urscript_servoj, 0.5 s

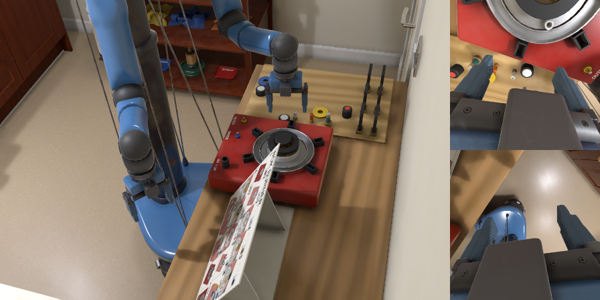R joints 40 11 103 0 -111 -20, 403 -487 146, 4 -3 -100, -34 -94 2, 94. L joints -24 17 96 -2 -111 -38, 498 35 151, 4 2 -100, -88 -48 -4, 94. Torso joints 838. Base. Camera 1166 -1031 1259, -46 52 -71, 80 60 -8
servoj([0.6993, 0.1905, 1.8031, -0.0009, -1.9422, -0.3538]) # right
rq_move(0) # right
servoj([-0.4224, 0.2988, 1.6677, -0.0319, -1.9391, -0.6587]) # left
rq_move(0) # left
set_torso([0.838])
set_base([0.000, 0.000, 0.0000])

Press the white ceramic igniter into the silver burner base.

servoj([0.6994, 0.1900, 1.8040, -0.0013, -1.9419, -0.3541]) # right
servoj([-0.2477, 0.1221, 1.7210, -0.0708, -1.8497, -1.4268]) # left
set_base([0.000, 0.000, -0.0001])
